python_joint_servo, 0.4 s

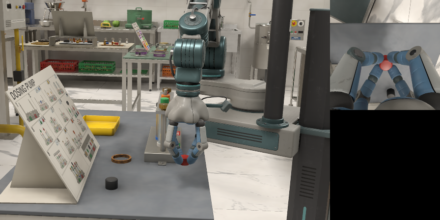R joints 2 -111 36 93 0 51 35, 86 401 84, 0 1 -100, 28 96 1, 19, tips 0 -17 156, 19 0 156, 0 21 157, -19 0 156. Torso joints 593. Base. Camera -407 1343 463, 49 -84 -24, -86 -51 3
arm.servo_j([0.041, -1.942, 0.622, 1.625, 0.002, 0.883, 0.613])
arm.gripper.move(0.019)
arm.move_thumb(0.000, -0.017, 0.156)
arm.move_index(0.019, 0.000, 0.156)
arm.move_middle(0.000, 0.021, 0.157)
arm.move_ring(-0.019, 0.000, 0.156)
torso.move(0.593)
base.move(0.000, 0.000, 0.000)

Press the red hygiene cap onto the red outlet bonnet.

arm.servo_j([0.232, -2.087, 0.355, 1.904, 0.000, 0.876, 0.568])
arm.gripper.move(0.004)
arm.move_thumb(0.000, 0.005, 0.143)
arm.move_index(-0.014, 0.000, 0.134)
arm.move_middle(0.000, -0.013, 0.134)
arm.move_ring(0.015, 0.000, 0.134)
